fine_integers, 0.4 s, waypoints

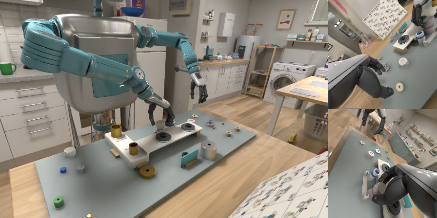R 420 46 87, 2 1 -100, 64 77 2, 42, tips 15 18 125, 24 75 126, 7 75 126. L 397 342 122, 2 -1 -100, -97 26 -2, 52, tips 15 -13 124, 24 -80 125, 6 -80 126. Base. Camera 898 -439 436, -63 67 -39, 71 70 5
42030,4557,8708,10577,29442,251,4164,1540,1830,12461,2380,7489,12577,675,7499,12554,39663,34167,12196,-19075,24831,-225,5179,1539,-1328,12449,2406,-7997,12545,637,-8017,12578,0,0,0

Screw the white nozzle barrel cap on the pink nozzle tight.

42264,4519,8841,3188,31237,287,4145,1474,1761,12460,2400,7542,12581,676,7488,12555,39651,34172,12213,-19077,24829,-218,5224,1554,-1338,12452,2405,-8006,12542,634,-8024,12573,-4,7,0
